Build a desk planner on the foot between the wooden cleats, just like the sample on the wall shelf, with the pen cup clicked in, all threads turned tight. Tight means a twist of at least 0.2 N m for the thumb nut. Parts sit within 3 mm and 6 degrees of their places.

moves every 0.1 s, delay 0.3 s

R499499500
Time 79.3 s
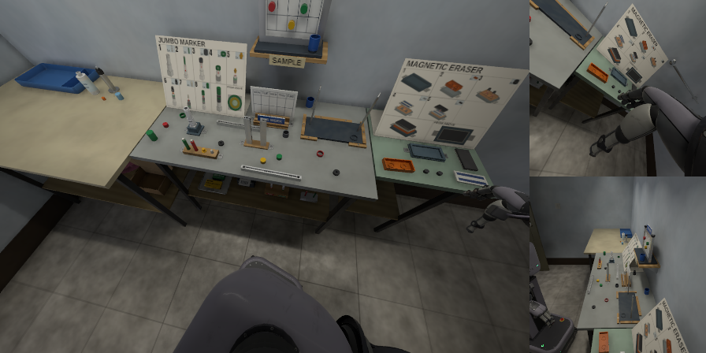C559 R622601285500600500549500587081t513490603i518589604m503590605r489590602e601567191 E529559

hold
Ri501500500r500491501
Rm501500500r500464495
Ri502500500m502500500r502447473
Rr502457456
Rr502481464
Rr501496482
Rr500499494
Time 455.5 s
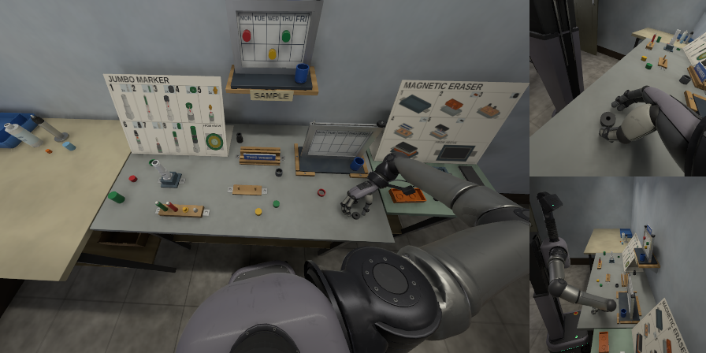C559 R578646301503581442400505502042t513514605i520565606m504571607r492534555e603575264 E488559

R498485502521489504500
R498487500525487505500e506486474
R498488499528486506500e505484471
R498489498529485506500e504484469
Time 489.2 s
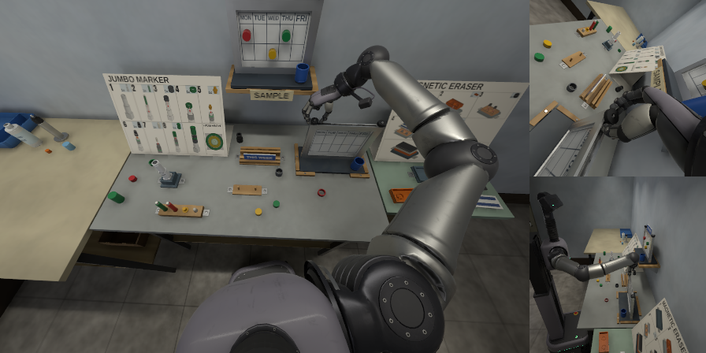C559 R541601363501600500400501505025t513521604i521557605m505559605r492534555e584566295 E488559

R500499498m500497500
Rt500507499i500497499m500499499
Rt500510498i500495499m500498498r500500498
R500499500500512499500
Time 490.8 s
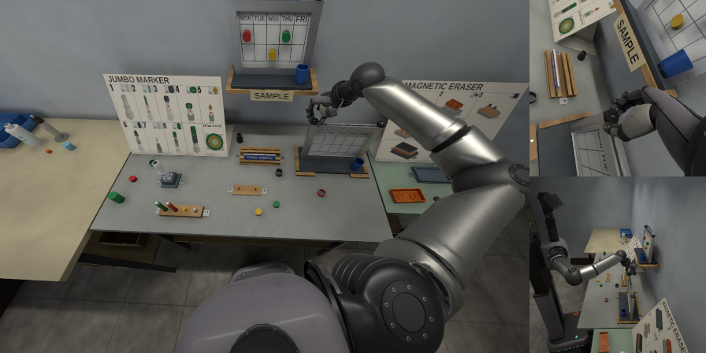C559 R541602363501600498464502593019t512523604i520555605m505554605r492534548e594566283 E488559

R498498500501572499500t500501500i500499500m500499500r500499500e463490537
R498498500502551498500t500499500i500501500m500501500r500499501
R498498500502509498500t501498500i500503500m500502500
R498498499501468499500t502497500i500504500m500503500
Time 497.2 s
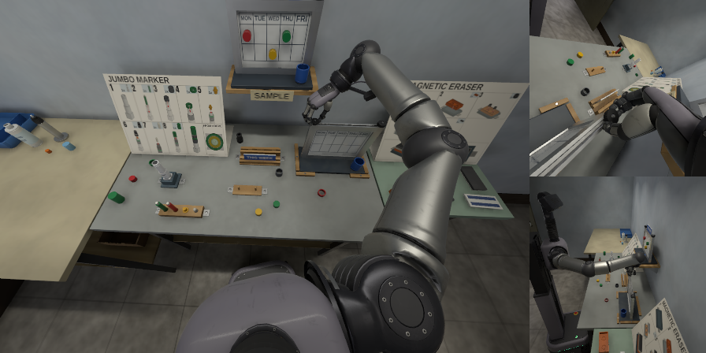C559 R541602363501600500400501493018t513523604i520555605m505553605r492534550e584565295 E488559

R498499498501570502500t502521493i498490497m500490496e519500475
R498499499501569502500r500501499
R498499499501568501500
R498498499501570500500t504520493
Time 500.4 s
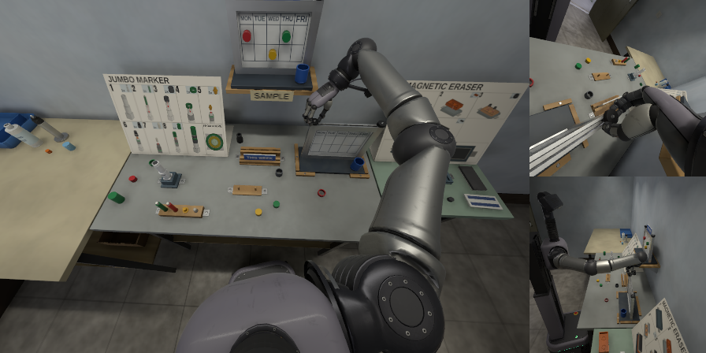C559 R541602363500600500407500463020t513522604i520555605m505554605r492534553e574565302 E488559

R499499499500569501500t502516495i499492498m499492497r500500498e542503458
R499499499500571502500t503517495i499491498m499490497r500500498
R499498499501571502500t503519494i498490497m500489496r500500498
R498498499502569501500t503520493r500501498
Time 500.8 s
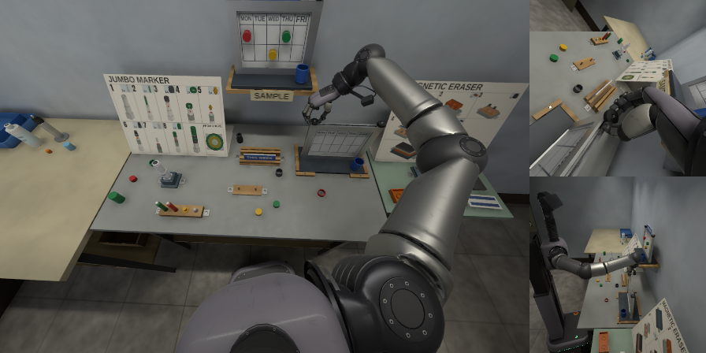C559 R541602363502600500402502518019t512523604i520555605m505554605r492534550e588565291 E488559

R498499499501568501500i498489497
R498499499501569501500
R498499500501570501500e489493514
R498498500502571500500t505520493r499501499
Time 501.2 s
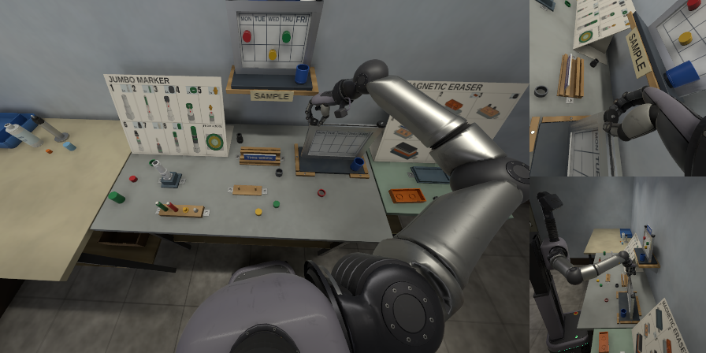C559 R541602363501600499445502583018t512523604i520554605m505554605r492535548e594565283 E488559

R498499500502572499500t503512496i499494498m500493497r500501500
R499499500501572499500t501502500i500499500m500499500r500500501
R499498500501561499500t501499500i500502500m500501500r501499501e464490533
R499498499500532498500t502498500i500504500m500502500r500499500
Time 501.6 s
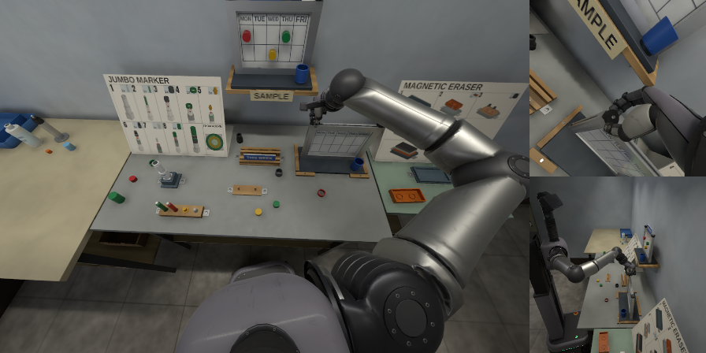C559 R541602363499600499520502598018t510523604i520554605m506554606r491536547e589561289 E488559

R499499499500503498500t503497500i500505500m500503500
R500499498500484499500t502496500i500505500m500505499r500500501
R500499498500476500500t502497500r500499504
R499499498500473500500r500499505
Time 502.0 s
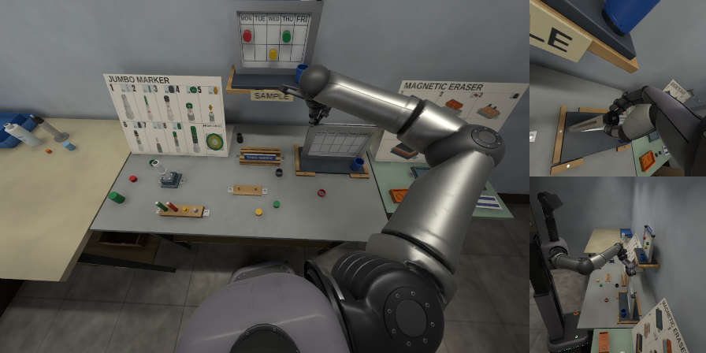C559 R541602363499600500571500571024t510521604i520556605m506557606r492535548e582559296 E488559

R499499499500473500500t501505500i500495500m499495500r500499506
R499499499500473500500i500495500m499495500
R500499499500476500500i500495500m500495500r500500503
Rt500503500i500495500m500495500
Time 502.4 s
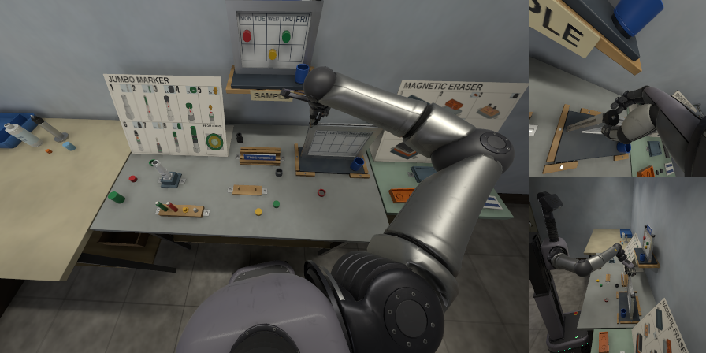C559 R541602363500600500550500587031t512518604i520560605m506561605r492534552e587560292 E488559

R499499500501492500500t500498500i500495500m500499500
Rt500502499i500499499m500499499
Rt500511497i499496498m500496498r500500498
Rt501520495i498493498m500492497
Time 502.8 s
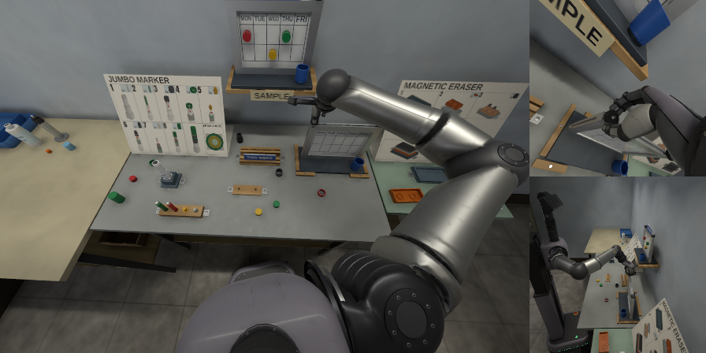C559 R541602363500600500528500596021t513522604i520555606m505556606r492534556e590561288 E488559

Rt502523493i498490497m500490496r500500497
Rt503527489i498487495m499487494
R500499500500501500500t502527489i498486495r500500498
R500499500500514500500t502529488i498485495m499485494r500500498e493501508
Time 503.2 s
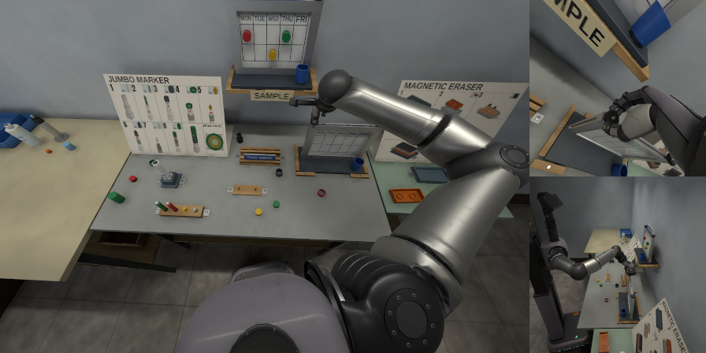C559 R541602363500600500526500596019t513523604i520554605m505555605r492534554e590561288 E488559

R500499500500530500500r500500498
R499499500500543500500r500500498
R500499499500549500500
R500499499500538499500t507529487i498487495r500500498
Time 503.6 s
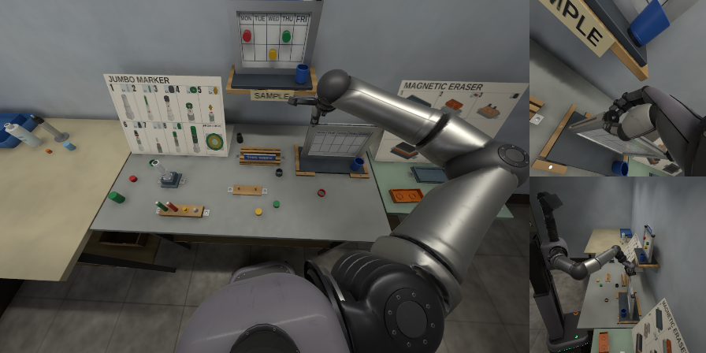C559 R541602363499600500539500592017t511524604i520553605m504554605r492534551e588561290 E488559

R500499498500523499500
hold
Rt510529487r500501499
hold
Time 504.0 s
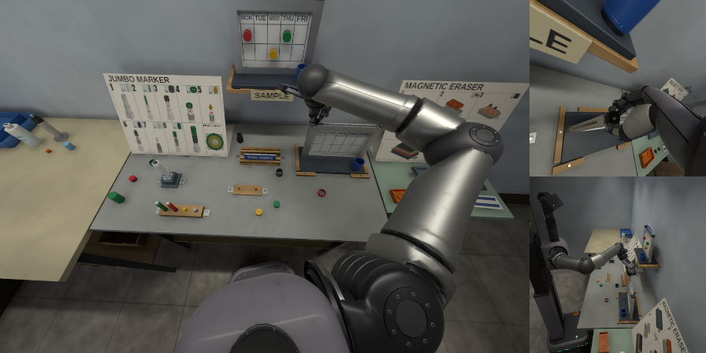C559 R541601363500600500575500566016t507524604i521551605m504555605r492534549e581558297 E488559

hold
Rt507518494i498492497m500490496
Rt501503500i500499500m500498500
Rt500499500i500501500m500501500
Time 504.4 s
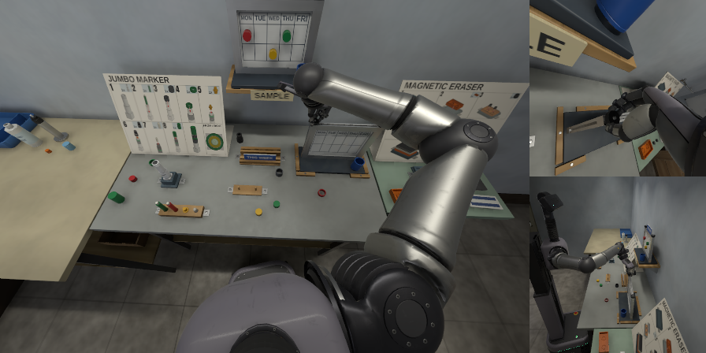C559 R541601363500600500577500564016t508524604i521552605m504555605r492535548e580558297 E488559

R500499498t500498500i500502500m500502500
Rt500497500i500503500m500504500
Rt501494500i500507500m500506500r500499501
Rt503495500i499507500m500504500r500499504
Rt504498500r500499505
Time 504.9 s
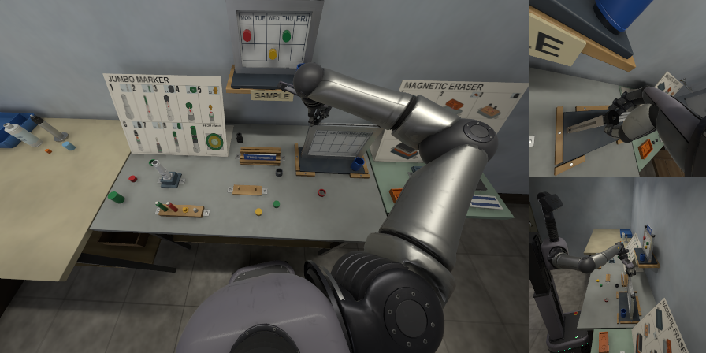C559 R541601363500600500577500564022t508521604i521554605m504558606r492535548e580558297 E488559

Ri499502500m501500499r500499505
Rr500500504
R499499499500494500500m501500500
R499499500500478500500e515507489
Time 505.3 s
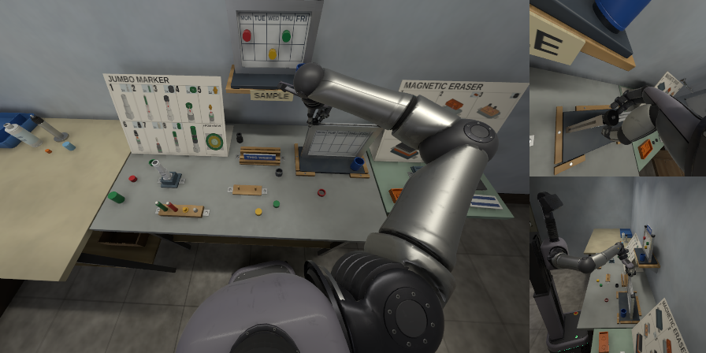C559 R541601363500600500577500564032t511517604i520561605m505561605r492533553e580558297 E488559

R500499499500463500500
R500499499500453500500t501500500
R500499498501456500500
R499499499501470500500
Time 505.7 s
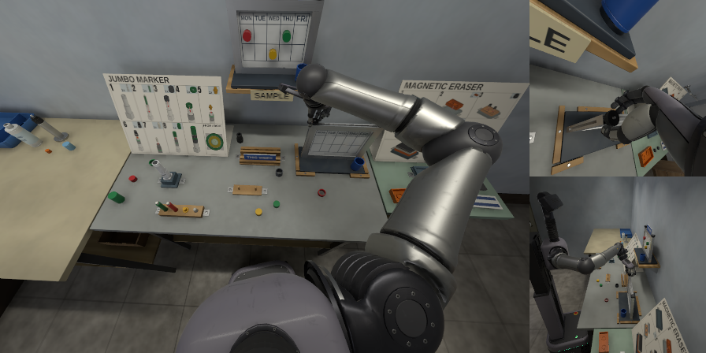C559 R541602363500600500563500578031t512517604i520561605m506561605r492534555e584560295 E488559

hold
hold
Rt500504500i500495500m500495500
hold
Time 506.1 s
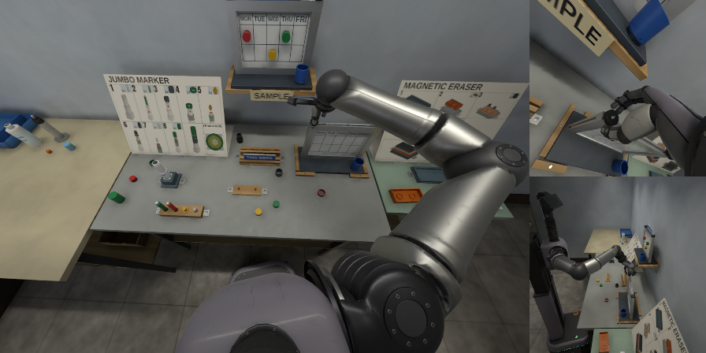C559 R541602363500600500528500596031t512517604i520561605m506561605r492534555e590562289 E488559

Rm500495500
Rt500503501i500495500m500495500
Rt500498500m500495500
Rt500498500i500495500m500499500
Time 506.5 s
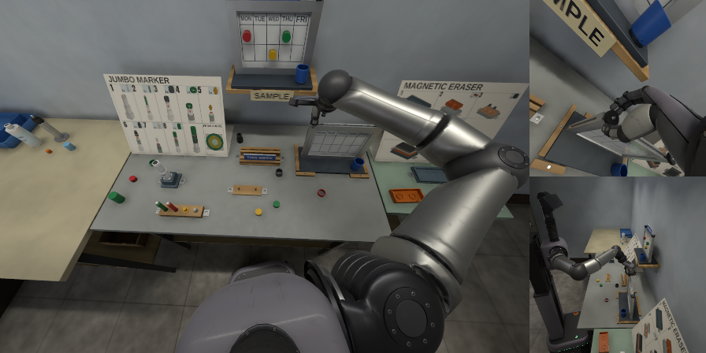C559 R541602363500600500527500596024t513520604i520557605m506557605r492534555e590562288 E488559

R499499499t501510498i499497499m499496498
Rt502522494i498492497m499490495r500500498
Rt502526492i498489496m499488495
Rt502520493i498490496m500490495r500500497
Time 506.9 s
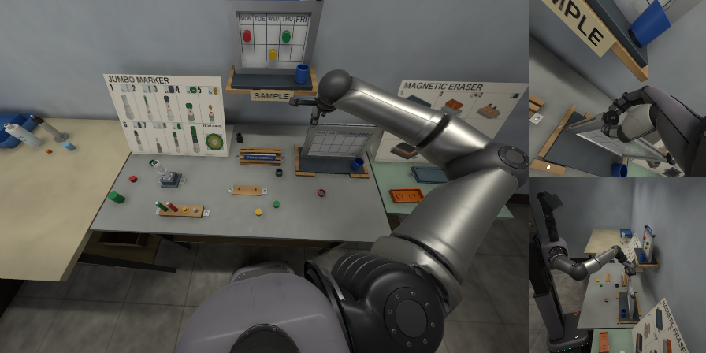C559 R541602363500600500527500596022t513519604i520554606m506555606r492534555e590562288 E488559

R499499499500506500500t503523492i498488496m500487495
R499499499500521500500t503524491r500500498
R499499499500537500500t504527490i498486495m499486494r500500498
R499499499500547500500t505529488i498485494m499484492r500500498e473495526
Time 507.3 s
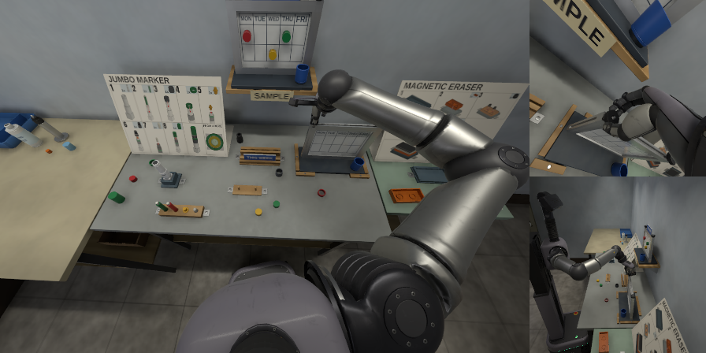C559 R541602363500600500528500596018t512523604i520553605m505554605r492534552e590562288 E488559

R500499499500545499500r500500498
R500499498500531499500t508529488i497487495m499483492r500500498
Ri497489496r500501498
hold
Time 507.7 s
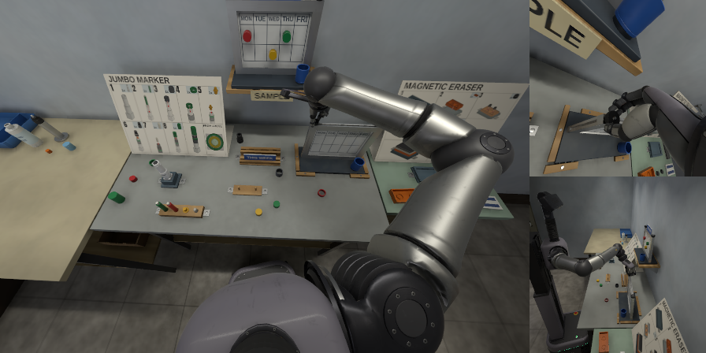C559 R541602363500600500567501574017t508523604i521551604m506555605r492534550e583560295 E488559

hold
Rt511528488i497487495r499501499
Rt510524491i497489496m501486494
Rt504511498i499495499m501494498r500501500
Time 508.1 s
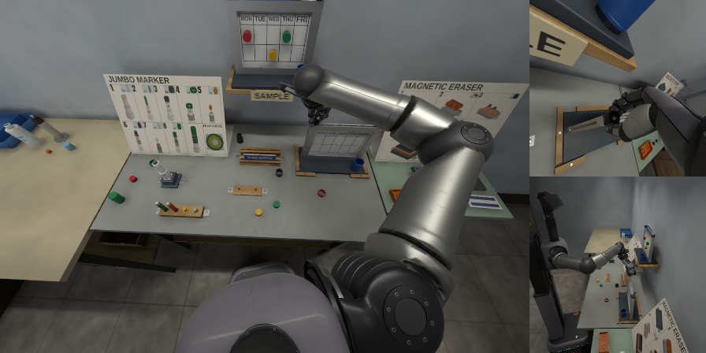C559 R541602363500600500577500564016t507524604i520552605m504554605r492535548e580559297 E488559

Rt500499500i500501500m499500500r501499501
Rt500498500i500502500m499501500
Rt500497500i500503500m499503500
Rt501497500i500503500m500504500
Rt503495500i500506500m500505500r500500502
Rt504497501i499506500m501503500r500499504
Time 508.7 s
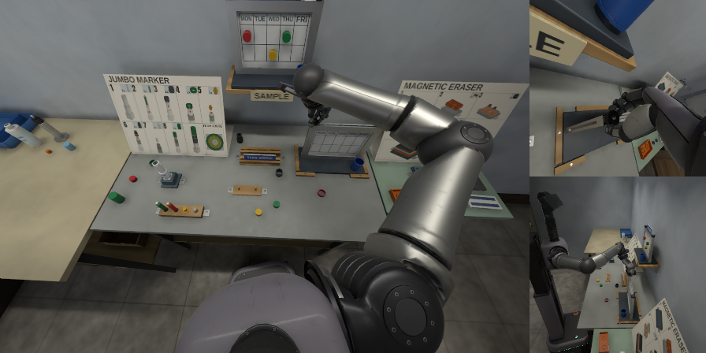C559 R541602363500600500577500564021t507521604i521554605m503556606r492534548e580559298 E488559

Rt504498500i499504500r500499505
Rt503500500m501501499r499500505
R499499499500499500500
R499499499500486500500m501500500
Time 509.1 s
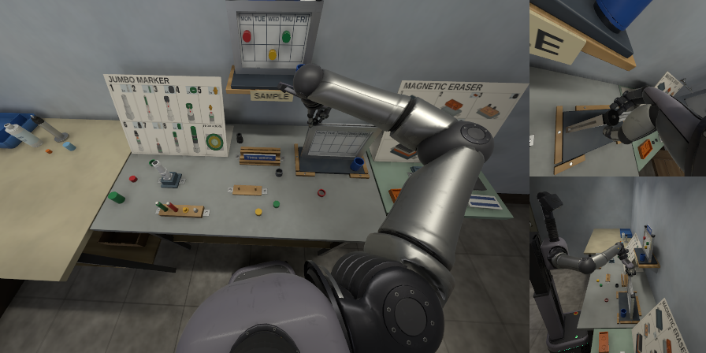C559 R541602363500600500577500564030t509518604i521560605m504561606r492534550e580559298 E488559

R499499500500470500500r500500501
R500498499500457500500
R500498499500452500500
R500498498501462500500
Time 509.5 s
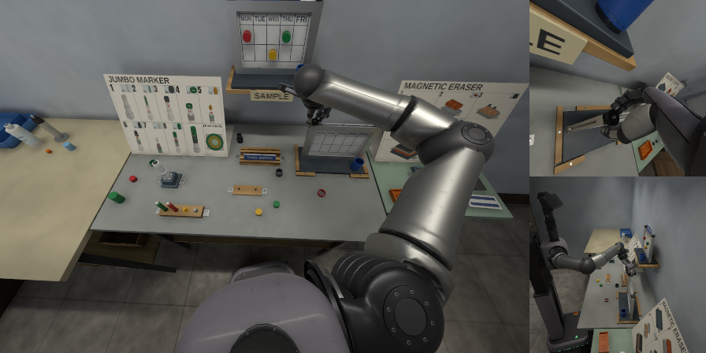C559 R541602363500600500571500570031t512517604i520561605m505561605r491534555e582560296 E488559

R499499499
R499499499501491500500
Rt501502500i500498500m500497500
Rt501504500i500495500m500494500
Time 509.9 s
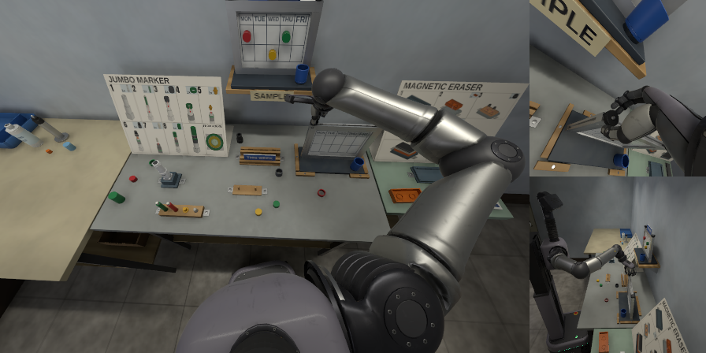C559 R541602363500600499534501594031t512518604i520561605m505561605r491534555e588561290 E488559

hold
Rt500504500i500495500m500494499
Rt500503500i500495500m500494499
Rt500498500i500495500m500499500
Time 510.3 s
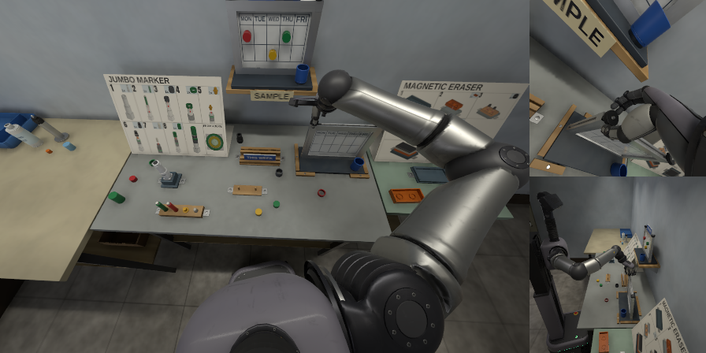C559 R541602363500600500527500596025t513520604i520558605m505557606r491534555e590561288 E488559

Rt500503499i500499499m500498499
Rt501516496i499494498m499493497r500500498
Rt502523493i498491497m499489495
Rr500500497
R499499500500501500500i499489497m500489496
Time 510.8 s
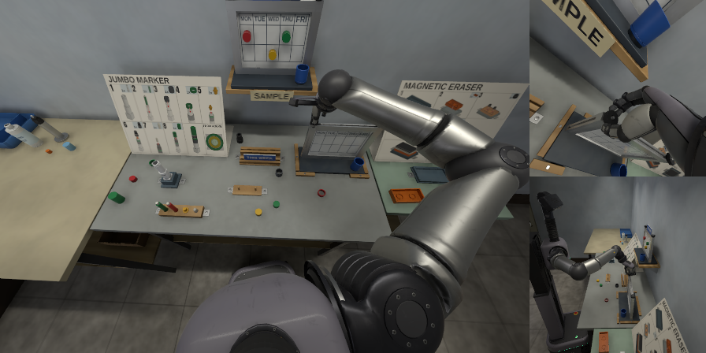C559 R541602363500600500527500596020t513522604i520554605m505554605r491534555e590561288 E488559

R499499500500513500500r500500498
R499499500500530500500r500500498e484498517
R498499500500543500500r500500498
R499499499500548500500t504522492m500488494r500500498
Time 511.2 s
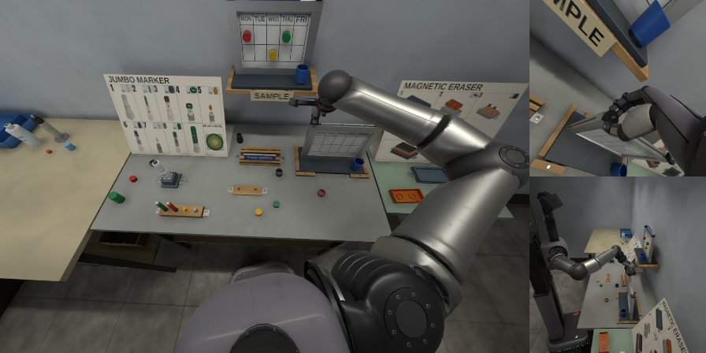C559 R541602363500600500530500595018t513523604i521553605m505554605r491534552e589561289 E488559

R499499499500538500500t507525491i497489496m499486494r500501498
R500499498500523500500t511528489i497489495m499483492r500501498
R500499498t512529488i497488495r500501498
Rt513529488
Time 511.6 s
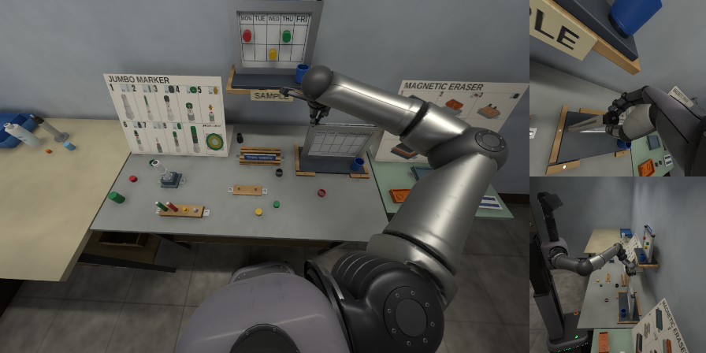C559 R541602363500600500567500574017t507523604i521552605m506555606r491534550e584560294 E488559

Rr500501499
hold
Rt509518494i498492497m497489495
Rt501503500i500499500m499498500r500499500
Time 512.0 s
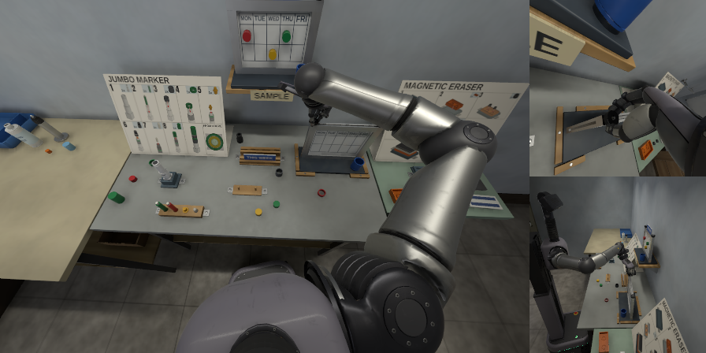C559 R541602363500600500576500565018t507523604i521552605m507555606r491536547e580559297 E488559

Rt500499500i500501500m500501500
Rt500498500i500502500m501502500
Rt501497500i500503500m501503500
Rt502494500i500506500m500506499r500500502
Rt504494500i499508500m499506499r500499504
Rt504497500i499506500m498503499r500499505
Rt504499500m498501500r500499505
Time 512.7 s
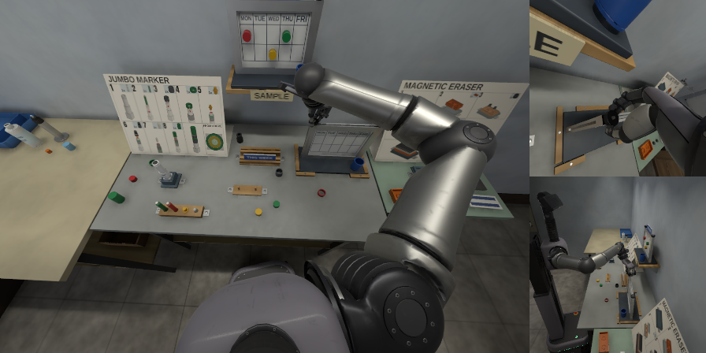C559 R541602363500600500576500565023t506521604i521555605m508558606r491535547e580559297 E488559

Rr500500504
hold
hold
Rt501500501
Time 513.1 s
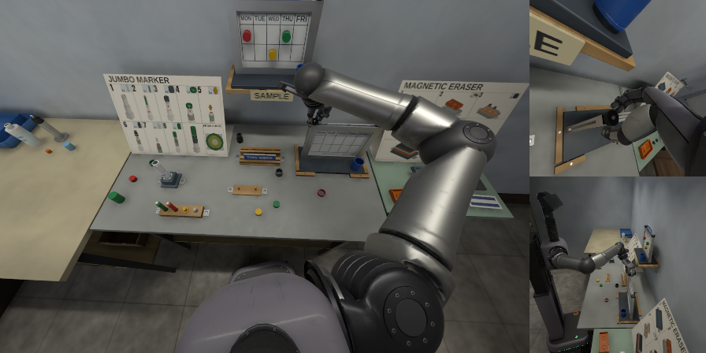C559 R541602363500600500576500564034t511516604i520562605m506563605r492533553e580559297 E488559

hold
R499498499
R499496499t500501500
R499493499
R499488499
R494485498500498500500
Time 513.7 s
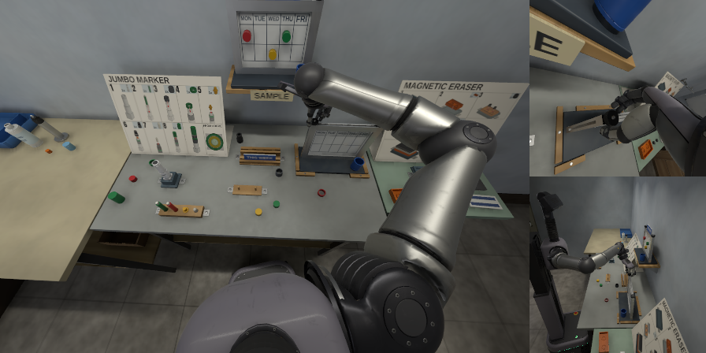C559 R541601363500600500576500564034t513516605i520562605m506563605r491534555e580559297 E488559

R485484496500493500500
R472486492500487499500t500496500i499503500m499503500
R456489487500480499500e491497506
R443492484500475500500t500497500
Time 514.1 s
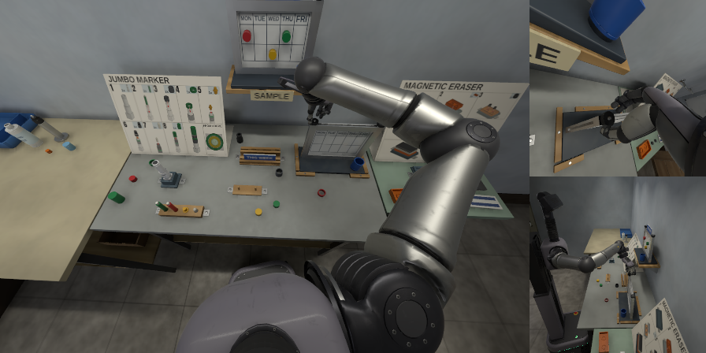C559 R540598363499600500576501565033t513517605i520562605m506563605r491534555e580557297 E488559

R437494483500472500500i500501500m500501500
R440495483500473500500
R452496486500478500500
R467497490500485500500
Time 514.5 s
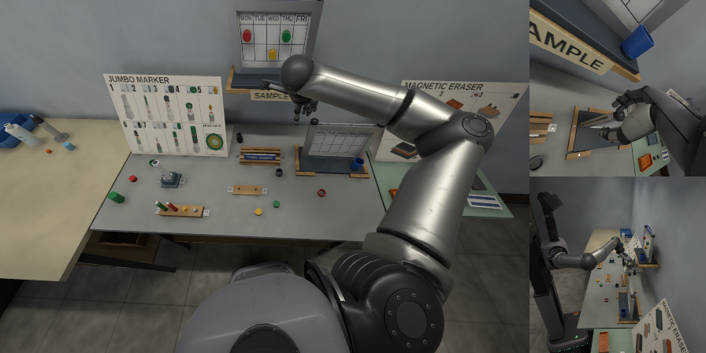C559 R523594359500600500556500583040t512513605i520565605m505566605r491534555e575555300 E488559

R482498494500491501500
hold
hold
hold
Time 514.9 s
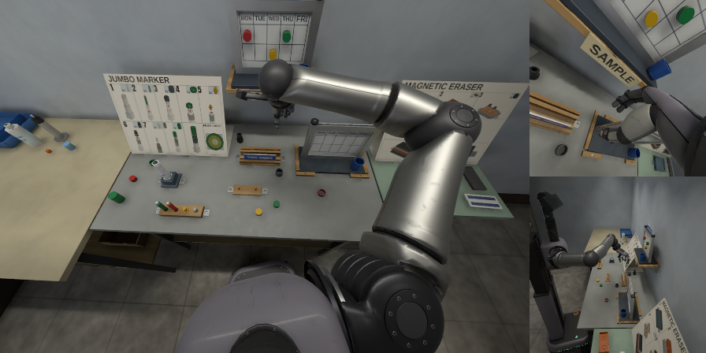C559 R510593355500600500537500593040t512513605i520565605m505566605r491534555e571553302 E488559

B500500501
B502506507
B507518519
B512533534
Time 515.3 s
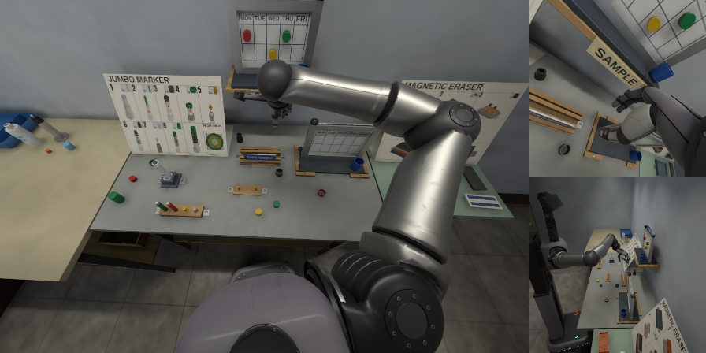C559 R510593355500600500536500593040t512513605i520565605m505566605r491534555e571553302 E488559

B515545546
B517551553
B518551554
B516546549
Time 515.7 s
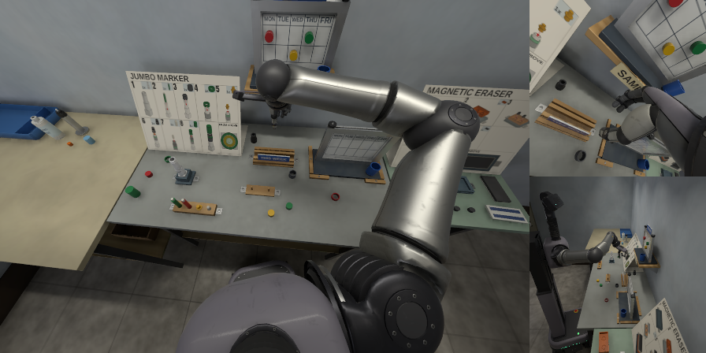C559 R509593355499600500536500593040t512513605i520565605m505566605r491534555e569553302 E488559

B513537539
B508524525
B503510510
hold
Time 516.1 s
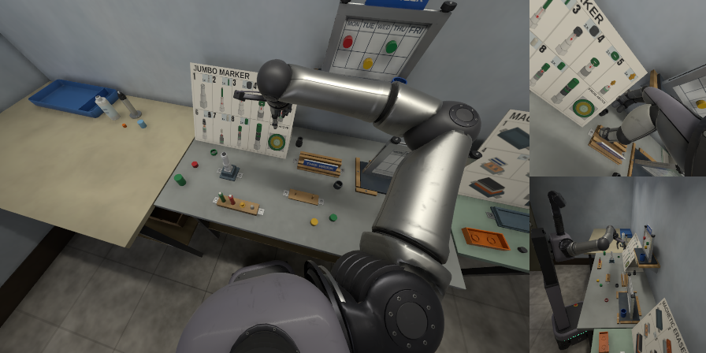C559 R510593355500600500536500593040t512513605i520565605m505566605r491534555e573553301 E488559

hold
hold
hold
hold
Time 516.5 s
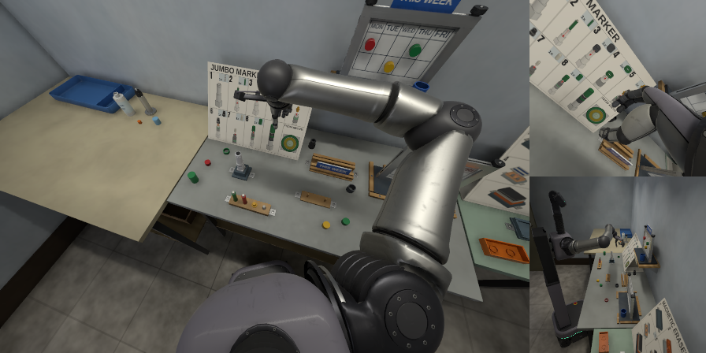C559 R510593355499600500536500593040t512513605i520565605m505566605r491534555e571553302 E488559

hold
R500499499
hold
hold
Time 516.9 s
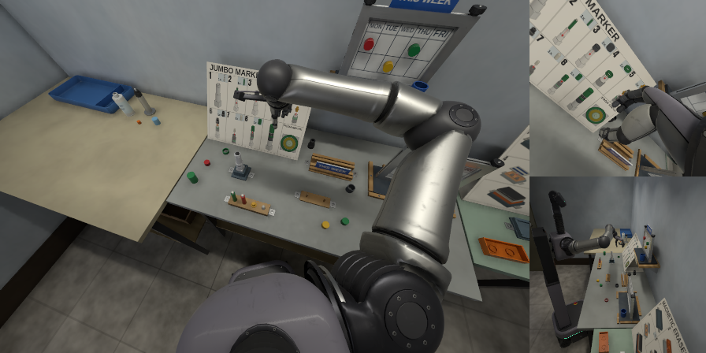C559 R510593355500600500536500593040t512513605i520565605m505566605r491534555e571553302 E488559

E497500
E479500
E449500
E418500
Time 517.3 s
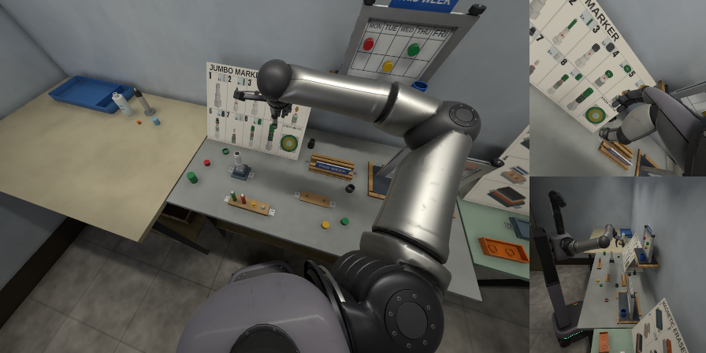C559 R509593355500600500536500593040t512513605i520565605m505566605r491534555e571553302 E488559

E401500
E404500
E428500
hold
